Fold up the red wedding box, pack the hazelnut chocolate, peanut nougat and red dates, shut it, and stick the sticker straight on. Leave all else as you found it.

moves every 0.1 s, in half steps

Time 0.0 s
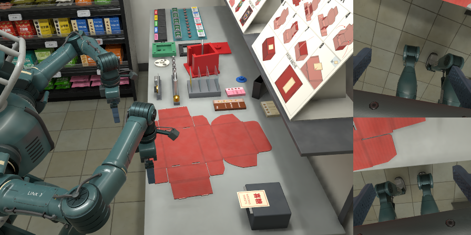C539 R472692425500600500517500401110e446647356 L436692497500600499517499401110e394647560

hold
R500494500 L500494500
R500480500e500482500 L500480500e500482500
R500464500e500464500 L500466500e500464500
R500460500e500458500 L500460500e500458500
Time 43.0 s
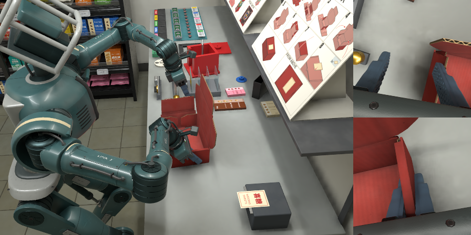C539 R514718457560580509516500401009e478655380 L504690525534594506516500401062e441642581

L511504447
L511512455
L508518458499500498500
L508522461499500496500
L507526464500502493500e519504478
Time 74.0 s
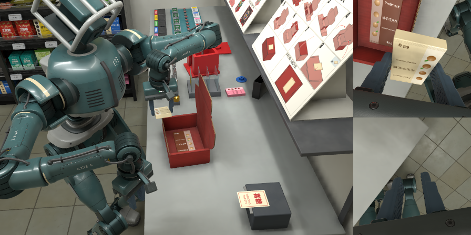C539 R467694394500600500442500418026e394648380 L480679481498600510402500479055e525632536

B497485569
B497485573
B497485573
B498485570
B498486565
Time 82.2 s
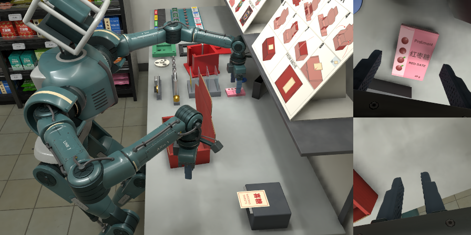C539 R503694419500600500483500402026e443648376 L562714568500600500511500401084e490652591

L501520502500502500493
L504536502
L503538501500500500493
L500528500
L500516500
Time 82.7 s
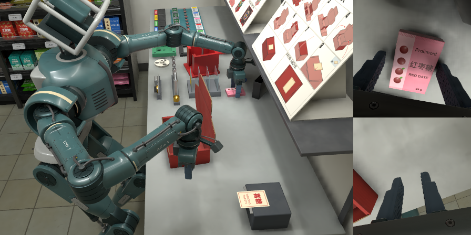C539 R503694419500600500483500401026e443648376 L563722569499600500511500401073e491656590

hold
hold
L500500500500500500493
hold
L500500500500500500493
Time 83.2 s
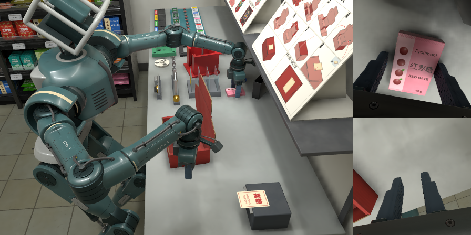C539 R503694419500600500483500401026e443648376 L563722569500600500511500401066e491656590

hold
L500500500500500500493
hold
L500500500500500500493
hold
L500498500
L500488500
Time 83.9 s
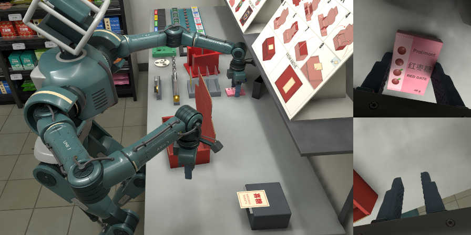C539 R503694419500600500483500402026e443648376 L563722569500600500511500401054e491656590

L500476500
L500466500
L500460500
L500472500
hold
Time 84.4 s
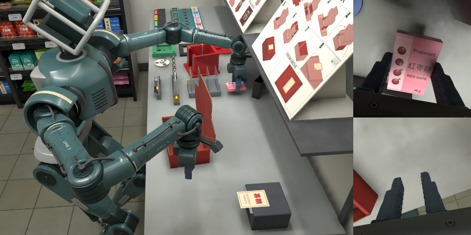C539 R503694419500600500483500402026e443648376 L563714569500600500511500401054e491653590

hold
hold
L501488504504504478500
L502476511507506457500
L497464509505508449500
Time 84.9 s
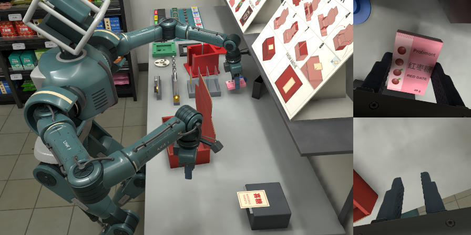C539 R503694419500600500483500401026e443648376 L563711570521598503508501400054e485651599

L495438489505510456500e451478559
L490408466510510467500e468464531
L476398456508506483500
L461402459503504501500
L441412465498500516500
